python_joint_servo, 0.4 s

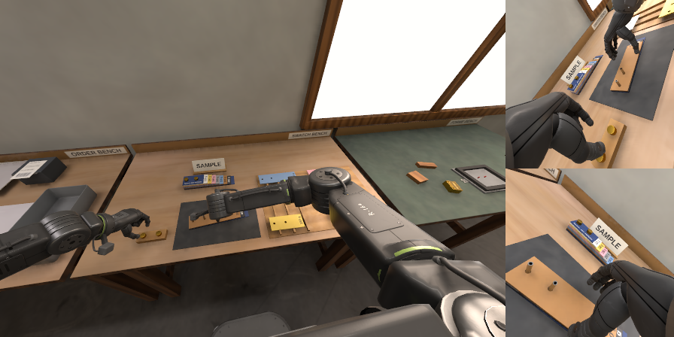R joints 68 12 -100 92 30 -71 92, 503 65 42, -1 7 -100, 100 8 -1, 61, tips 12 2 104, 18 76 105, 3 76 105, -11 77 102, -23 77 91. L joints 94 80 -122 119 63 -29 20, 442 299 95, 0 -1 -100, -86 50 0, 17, tips 13 -19 104, 13 -60 105, 5 -37 63, -8 -34 56, -18 -33 51. Torso joints 797. Base. Camera 134 -12 625, 70 -13 -71, -17 -98 0
right.servo_j([1.194, 0.213, -1.743, 1.610, 0.521, -1.232, 1.611])
right.gripper.move(0.061)
right.move_thumb(0.012, 0.002, 0.104)
right.move_index(0.018, 0.076, 0.105)
right.move_middle(0.003, 0.076, 0.105)
right.move_ring(-0.011, 0.077, 0.102)
right.move_little(-0.023, 0.077, 0.091)
left.servo_j([1.639, 1.403, -2.130, 2.071, 1.100, -0.508, 0.355])
left.gripper.move(0.017)
left.move_thumb(0.013, -0.019, 0.104)
left.move_index(0.013, -0.060, 0.105)
left.move_middle(0.005, -0.037, 0.063)
left.move_ring(-0.008, -0.034, 0.056)
left.move_little(-0.018, -0.033, 0.051)
torso.move(0.797)
base.move(0.000, 0.000, 0.000)

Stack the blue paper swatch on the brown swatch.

right.servo_j([1.253, 0.427, -1.717, 1.663, 0.596, -1.141, 1.496])
right.gripper.move(0.062)
right.move_thumb(0.013, 0.003, 0.104)
right.move_ring(-0.011, 0.076, 0.102)
right.move_little(-0.023, 0.079, 0.091)
left.move_middle(0.005, -0.037, 0.062)
